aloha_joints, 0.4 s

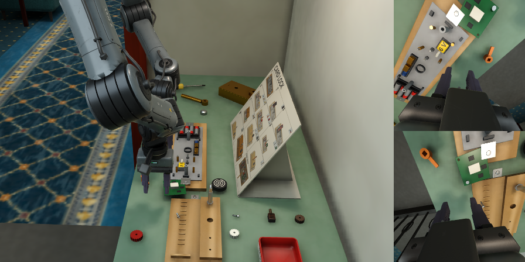R joints 30 42 -97 99 -39 -47 37, 196 -185 72, 0 0 -100, 100 0 0, 48. L joints 6 14 -67 86 -37 -72 41, 195 -8 78, 0 0 -100, -88 -48 0, 36. Torso joints 742. Base. Camera 312 -1083 849, -1 84 -54, 100 2 2
[0.108, 0.245, -1.164, 1.495, -0.650, -1.251, 0.723, 0.38, 0.520, 0.733, -1.692, 1.729, -0.682, -0.829, 0.642, 0.51, 0.742, 0.000, 0.000, 0.000]

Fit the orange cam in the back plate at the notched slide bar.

[0.135, 0.102, -1.344, 1.335, -0.492, -1.228, 0.731, 0.38, 0.483, 0.927, -1.776, 1.750, -0.432, -0.725, 0.430, 0.51, 0.742, 0.000, 0.000, 0.000]
